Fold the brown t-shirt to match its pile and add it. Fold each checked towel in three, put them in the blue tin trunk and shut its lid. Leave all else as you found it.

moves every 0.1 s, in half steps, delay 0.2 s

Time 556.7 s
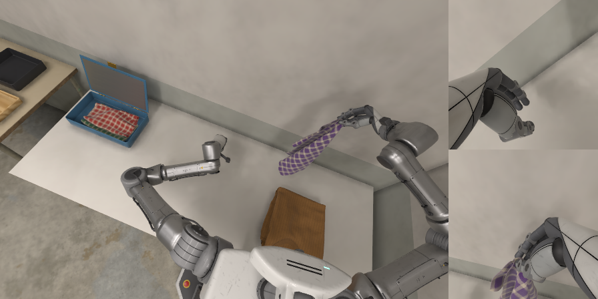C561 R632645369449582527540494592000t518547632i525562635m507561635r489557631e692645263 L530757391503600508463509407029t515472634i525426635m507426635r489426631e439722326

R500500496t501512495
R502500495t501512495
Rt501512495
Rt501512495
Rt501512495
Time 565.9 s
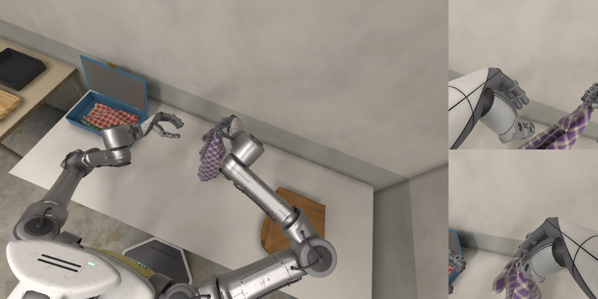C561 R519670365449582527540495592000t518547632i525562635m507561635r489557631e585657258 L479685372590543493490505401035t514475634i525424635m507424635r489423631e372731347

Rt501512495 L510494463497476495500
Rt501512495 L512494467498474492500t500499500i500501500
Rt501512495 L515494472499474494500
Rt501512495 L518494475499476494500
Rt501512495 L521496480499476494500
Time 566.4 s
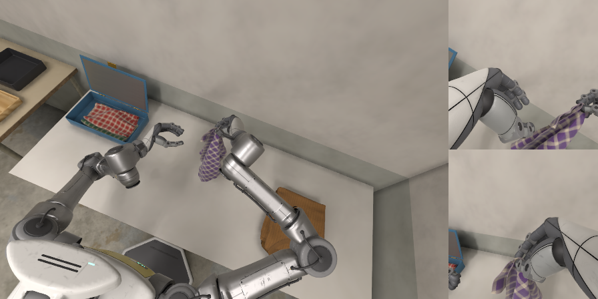C561 R519670365449582527540495592000t518547632i525562635m507561635r489557631e585657258 L482683362591537516516503401032t515474634i525425635m507425635r489425631e388734346

Rt501512495 L521496485499476494500r500501500e557492497
Rt501512495 L522496486502476495500m500501500e554488499
Rt501512495e498496501 L522496486502476495500e555488497
Rt501512495 L523498488502476495500i500501500e558492490
Rt501512495 L525496487502478495500e566506475
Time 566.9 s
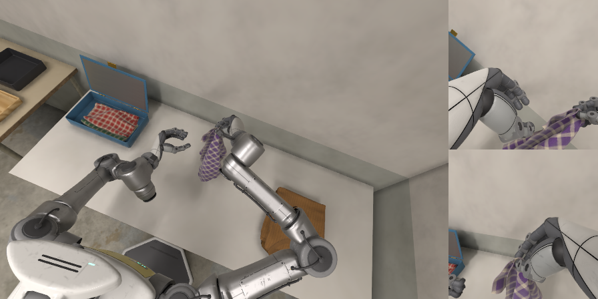C561 R519670365449582527540495592000t518547632i525562635m507561635r489557631e585657258 L488682358587532536538501407032t515473634i525425635m507426635r489425631e404733346

Rt501512495 L526496489502478495500e577526453
Rt501512495 L525498492502480495500e573532444
Rt501512495 L515500494501486497500e542520465
Rt501512495 L501498497e512508489
Rt501512495
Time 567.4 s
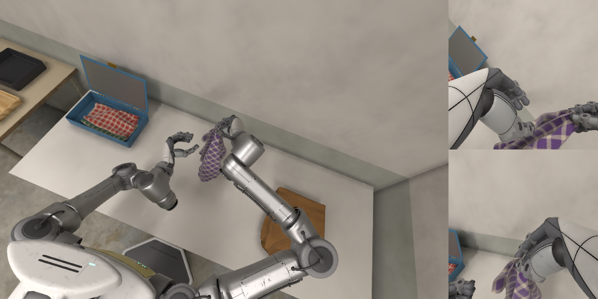C561 R519670365449582527540495592000t518547632i525562635m507561635r489557631e585656258 L495682357580528553555500416031t515473634i525426635m507426635r489426631e423735337

Rt501512495
Rt501512495
Rt501512495
Rt501512495
Rt501512495 L498498496
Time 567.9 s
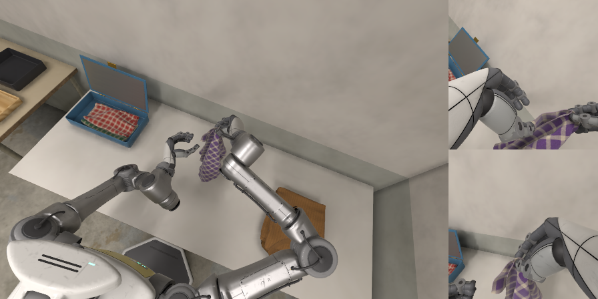C561 R519670365449582527540495592000t518547632i525562635m507561635r489557631e585656258 L495682357579528554556500417031t515473634i525426635m507426635r489426631e425736336

Rt501512495 L496498497
Rt501512495
Rt501512495
Rt501512495
Rt501512495
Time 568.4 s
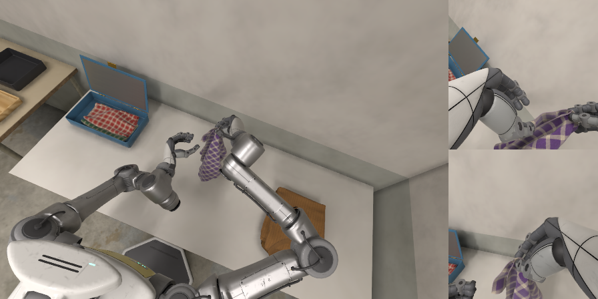C561 R519670365449582527540495592000t518547632i525562635m507561635r489557631e585656258 L495681357579528554556500417031t515473634i525426635m507426635r489426631e425736336

Rt501512495
Rt501512495
Rt501512495
Rt501512495
Rt501512495
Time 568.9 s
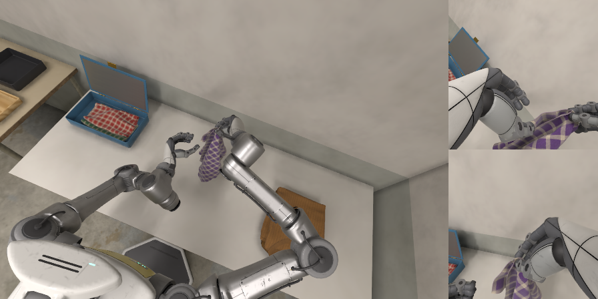C561 R519670365449582527540495592000t518547632i525562635m507561635r489557631e585656258 L495682357579528554556500417031t515473634i525426635m507426635r489426631e425736336

Rt501512495
Rt501512495
Rt501512495
Rt501512495
Rt501512495
Rt501512495 L497498499
Rt501512495 L505502506502502499500t500499500
Rt501512495 L514504511502504499500
Rt501512495 L518506513500504500500
Rt501512495 L518504513499504498500r500501500
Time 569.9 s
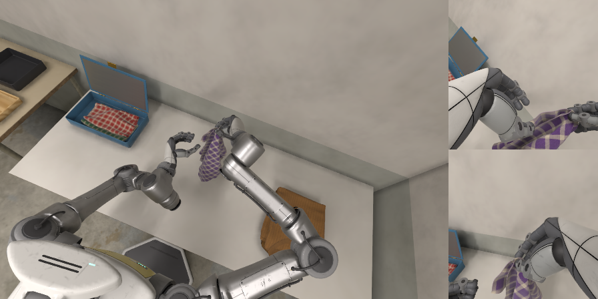C561 R519670365449582527540495592000t518547632i525562635m507561635r489557631e585656258 L496682358580527553555501417030t515473634i525426635m507426635r489426631e425736336

Rt501512495 L518504513499504498500t500495499i500502499m500502499
Rt501512495 L516504514500504500500t500499500i500501500m500501500
Rt501512495 L515504512t500497500i500501500m500501500e494498505
Rt501512495 L514504511500502500500t500494499i500503500m500502500
Rt501512495 L507500505t500501500i500500501m500501500
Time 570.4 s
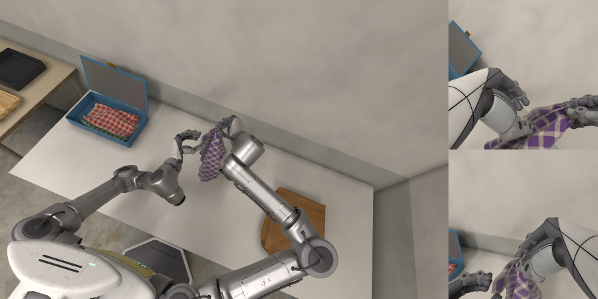C561 R519670365449582527540495592000t518547632i525562635m507561635r489557631e585656258 L502684361582528551553500415026t515470634i525428635m507427635r489426631e424737335

Rt501512495 L501498502i500499500m500499500
Rt501512495 L497498499m500499500
Rt501512495
Rt501512495
Rt501512495
Rt501512495 L495498498
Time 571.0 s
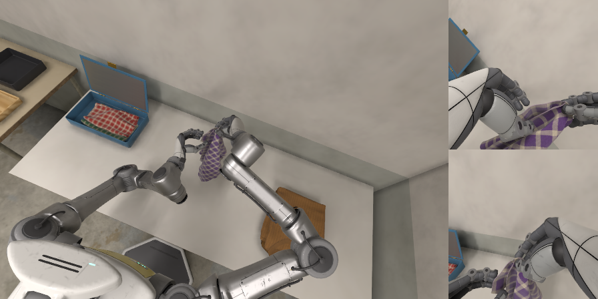C561 R519670365449582527540495592000t518547632i525562635m507561635r489557631e585656258 L504684363582528550552500414028t515471634i525427635m507427635r489426631e424737336

Rt501512495
Rt501512495
Rt501512495
Rt501512495
Rt501512495 Li500499500
Rt501512495 Lt500498500i500502500m500502500r500502500
Rt501512495 L497498499t500495499i500502500m500501500
Rt501512495 Lt500499500i500500501
Rt501512495 Lt500499500i500499500
Rt501512495 Lt500495499i500503499m500502499r500502500
Rt501512495 L497498499t500501501i500503500m500501501
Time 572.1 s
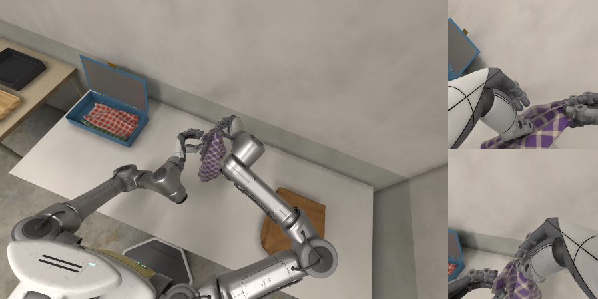C561 R519670365449582527540495592000t518547632i525562635m507561635r489557631e585656258 L504684363582528550552500414024t515469634i525428635m507429635r489428631e424737336

Rt501512495 Lt499500500i500501500m500500501r500502500
Rt501512495 Lt500493498i500503499m500502499
Rt501512495 Lt500499500i500501500m500502499r500501500
Rt501512495 Lt500502501i500499501m500501500r500502500
Rt501512495 Lt500498500i500501500m500501500
Rt501512495 L497498499t501488496i499507498m500504499
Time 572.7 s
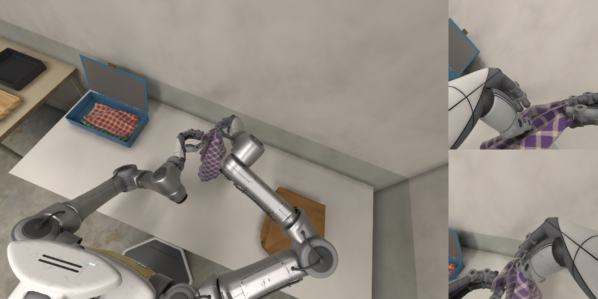C561 R519670365449582527540495592000t518547632i525562635m507561635r489557631e585656258 L504684363582528550552500414017t516464633i525431635m507431635r489431631e424737336

Rt501512495 Lt500499500i500503500m500502500
Rt501512495 Lt500498500i500501500
Rt501512495 Lt499507502i501497501
Rt501512495 Lt499500500i500501500m500501500r500503500
Rt501512495 Lt500502501i500500501r500502500
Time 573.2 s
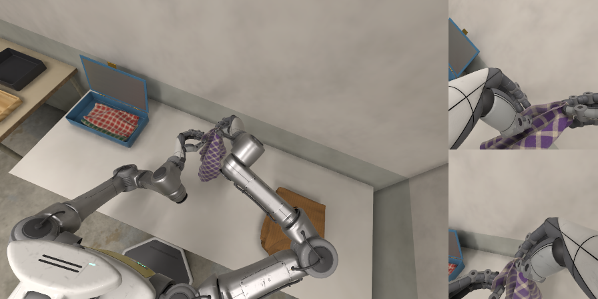C561 R519670365449582527540495592000t518547632i525562635m507561635r489557631e585656258 L504684363582528550552500414013t516463633i525434635m507433635r489433631e424737336

Rt501512495 Li500499500m499500500r500504500
Rt501512495 Lt500493499i500503499m500502500r500504500
Rt501512495 L497500499t500501500i500501500m500499500r500501500
Rt501512495 Lt500496499i500504500m500501500
Rt501512495 Lt500502501i500499501r500499500
Rt501512495 Lt500502500i501500500r500501500
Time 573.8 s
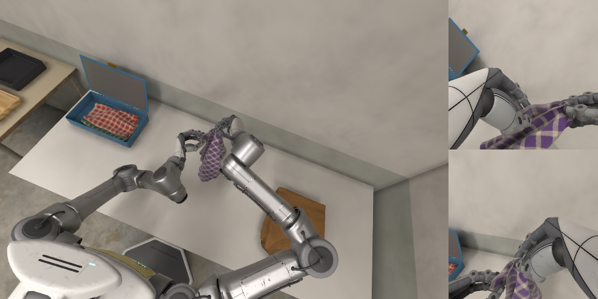C561 R519670365449582527540495592000t518547632i525562635m507561635r489557631e585656258 L504685364582528550552500414010t517461633i525435635m506434635r489437631e424737336

Rt501512495 Lt500495499i500503499m500502500r500504500
Rt501512495 Lt500500501i500502500m500501500r500501500
Rt501512495 Lt499500500m501500500
Rt501512495 Lt500494498i499504499m500502499r500502500
Rt501512495 Lt500501500i500499500m500502500r500499500
Rt501512495 Lt500501501i500501501m500501501r500501500
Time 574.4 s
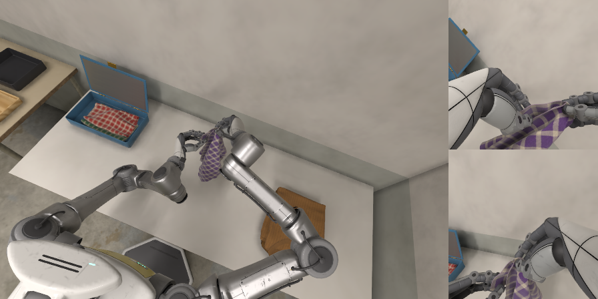C561 R519670365449582527540495592000t518547632i525562635m507561635r489557631e585656258 L504685364582528550552500414008t517461634i525438635m507436635r489438631e424737336

Rt501512495 Lt499505502i500498501m500498501
Rt501512495 Lt500494498i499505498m500501499r500504500
Rt501512495 Lt501485495i499509497m500505498r500505500
Rt501512495 Lt500498500i501502500m500504500r500501500
Rt501512495 Lm500503501r500503500
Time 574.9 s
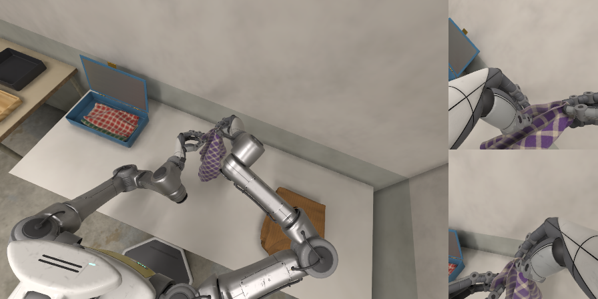C561 R519670365449582527540495592000t518547632i525562635m507561635r489557631e585656258 L504685364582528550552500414002t517458633i524441634m506437635r489441631e424737336

Rt501512495 Lt499505501i500497500m500503501r500505500
Rt501512495 Lm500504500
Rt501512495 Lm500505500r500504500
Rt501512495 Lm500505500r500502500
Rt501512495 Li500499500m500505500
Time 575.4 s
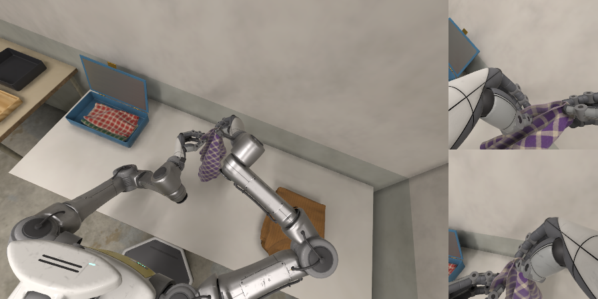C561 R519670365449582527540495592000t518547632i525562635m507561635r489557631e585656258 L504685364582528550552500414003t517460634i525439635m506443635r489447631e424737336

Rt501512495 Lt500495499i500502500m500500499r500498500
Rt501512495 Lt501487496i499506498m500501498r500498500
Rt501512495 Lt502480493i498510496m500503497r500499500
Rt501512495 Lt501483494
Rt501512495 Lt501485494
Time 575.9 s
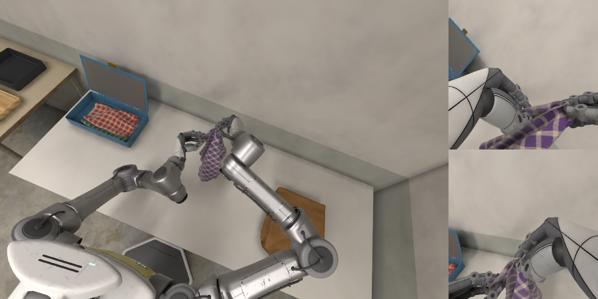C561 R519670365449582527540495592000t518547632i525562635m507561635r489557631e585656258 L504685364582528550552500414000t518456633i524441634m507446635r489447632e424737336

Rt501512495 Lt501485494i499508497
Rt501512495 Lt501486494
Rt501512495 Lt501486494
Rt501512495 Lt501485494
Rt501512495 Lt501485494
Rt501512495 Lt501485494
Rt501512495 L497496499500502500500t501485494m499506498
Rt501512495 L491488500499508503500t501485494
Rt501512495 L485482501497514506500t501485494
Rt501512495 L481478503496516509500t501485494
Rt501512495 L481478503496516509500t501485494i499509497e484482522
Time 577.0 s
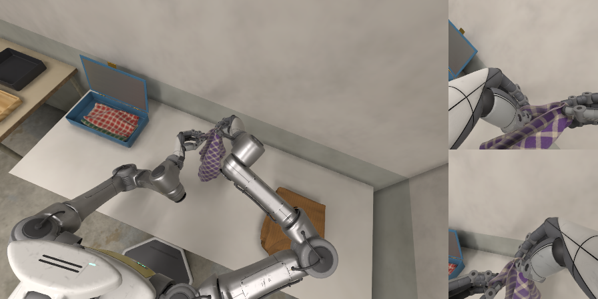C561 R519670365449582527540495592000t518547632i525562635m507561635r489557631e585656258 L504684364583529548550500413000t518454633i524441634m506446635r489447631e423736336

Rt501512495 L483478502497516508500t501485494e480476526
Rt501512495 L485480501497514506500t501485494r500501500e479476524
Rt501512495 L488486499t501485494
Rt501512495 Lt501485494
Rt501512495 L496498497t501485494
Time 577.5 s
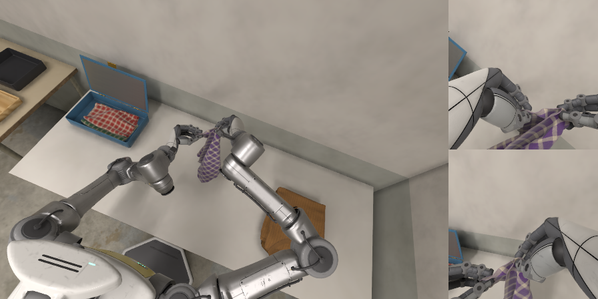C561 R519670365449582527540495592000t518547632i525562635m507561635r489557631e585656258 L500679364587537533536500407000t518454633i525441634m506446635r489447632e419731342

Rt501512495 Lt501485494
Rt501512495 Lt501485494
Rt501512495 Lt501485494
Rt501512495 Lt501485494
R496492497t501512495 L497490499499504503500t501485494e495488512
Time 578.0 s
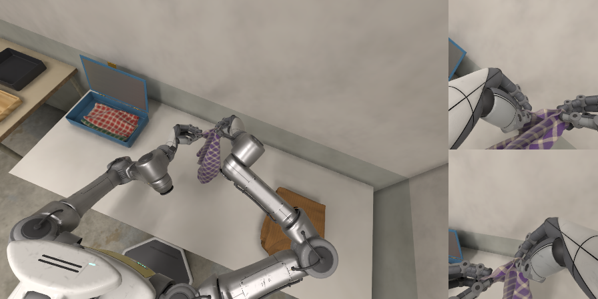C561 R519670365449582527540495592000t518547632i525562635m507561635r489557631e585656258 L500679364587537533536500407000t518454633i525441634m506446635r489448631e419731342

R496476497502500504500t501512495 L499468503499510507500t501485494e489458531
R496460497t501512495 L499450507498516510500t501485494e487438540
R496456497502500504500t501512495 L499444507497520511500t501485494e495438534
R495460496502500504500t501512495 L499446507495520512500t501485494e504448525
R498462496502500504500t501512495 L500448504497518513500t501485494e506450520
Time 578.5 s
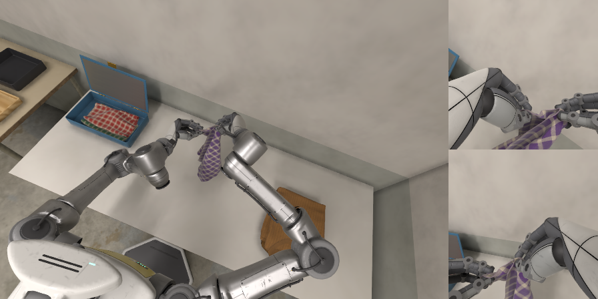C561 R519664365448580528540495592000t518547632i525562635m507561635r489557631e585654257 L501672365587542526528500404000t518454633i525441634m506446635r489448631e418723347

R498462496502500504500t501512495 L499450503497518513500t501485494
R495464496502500504500t501512495 L497452504497518513500t501485494
R495466496502500504500t501512495 L497454504500518513500t501485494e497448520
R496468497t501512495 L496456502500518513500t501485494e482440525
R496470497501500502500t501512495 L496458502500518513500t501485494e469434527
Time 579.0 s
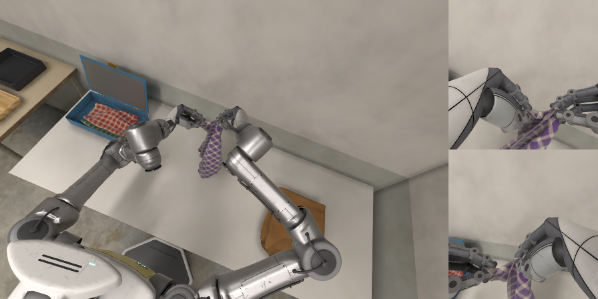C561 R519655364445578529540495591000t518547632i525562635m507561635r489557631e584651257 L502660366584553509511500401000t518454633i525441635m506446635r489448631e419709353

R495470496t501512495 L496458502500518513500t501485494e464432526
R495472496501500502500t501512495 L498460501500518513500t501485494e466428522
R495474496t501512495 L498462501500518513500t501485494e464430518
R496478497501500502500t501512495 L498468501501514511500t501485494e471440513
Rt501512495 L496482500t501485494e479470507
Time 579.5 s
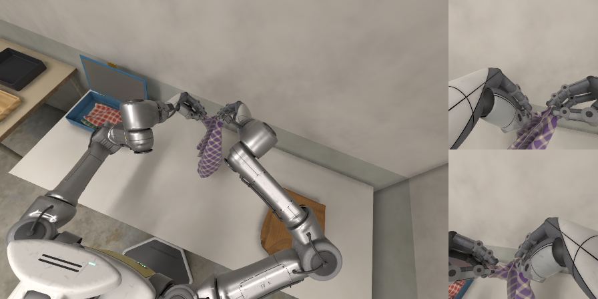C561 R518648364443577529540495591000t518547632i525562635m507561635r489557631e583648257 L502650366577564496494500400000t518454633i525441635m506446635r489448631e413691359

Rt501512495 Lt501485494e492494502
Rt501512495 Lt501485494
Rt501512495 Lt501485494m500506497
Rt501512495 Lt501485494
Rt501512495 L496498497500502500500t501485494
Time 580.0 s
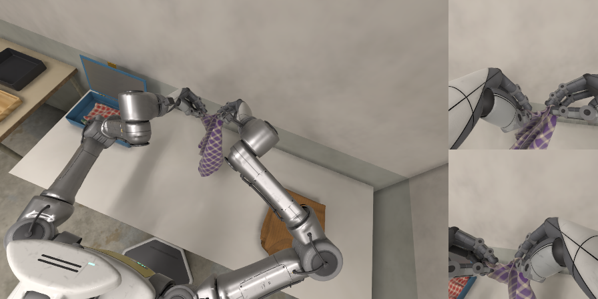C561 R518646364443576530540495591000t518547632i525562635m507561635r489557631e582647257 L502647366574567493490500401000t518454633i525441635m507446635r489448631e409683361

R495496498t501512495 Lt501485494
Rt501512495 L496498497500500500500t501485494
R495498498t501512495 Lt501485494
Rt501512495 Lt501485494
Rt501512495 Lt501485494
Rt501512495 Lt501485494
